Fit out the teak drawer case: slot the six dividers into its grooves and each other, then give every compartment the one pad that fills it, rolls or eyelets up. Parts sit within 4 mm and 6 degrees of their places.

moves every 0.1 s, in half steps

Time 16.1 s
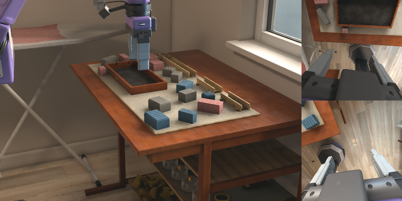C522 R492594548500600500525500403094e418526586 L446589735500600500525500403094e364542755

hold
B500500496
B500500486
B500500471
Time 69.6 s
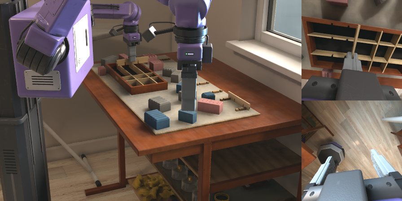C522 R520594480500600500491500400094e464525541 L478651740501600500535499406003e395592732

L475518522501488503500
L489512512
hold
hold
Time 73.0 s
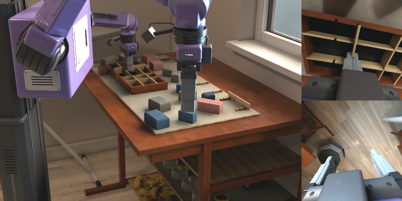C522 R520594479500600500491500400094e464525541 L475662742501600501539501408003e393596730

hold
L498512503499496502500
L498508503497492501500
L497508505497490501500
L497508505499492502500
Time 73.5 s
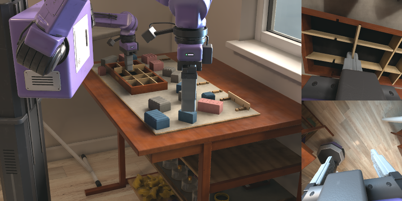C522 R520594480500600500491500400094e463525541 L475662742501600500541500409003e392596730

hold
hold
L499508502499502502500
L501508498499508502500
L501508496499512502500
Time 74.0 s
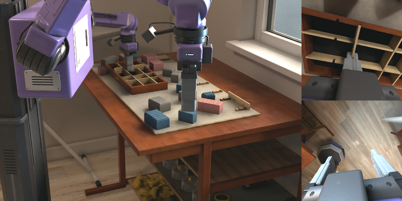C522 R520594480500600500491500400094e463525541 L475662742501600500541500409003e393596730

L502508494501514503500
L502508494499512502500
hold
hold
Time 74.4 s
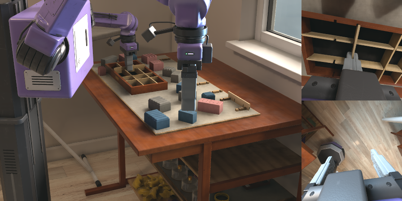C522 R520594480500600500491500400094e464525541 L475662742501600501536501407003e393596730

L501508496499502502500
L499508497499498502500
L498510499499494502500
L498516499
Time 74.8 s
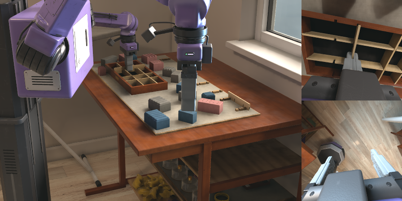C522 R520594480500600500491500400094e464525541 L475662742500600501538501407003e393595730

L498520499
hold
hold
L500520500
hold
L500520500
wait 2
L501514496497494501500
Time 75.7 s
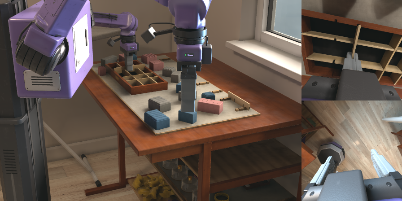C522 R520594479500600500491500400094e464525541 L475662742500600501538501408003e393595731

L502508494497490501500
L503506492497488501500
L503506492497488501500
hold
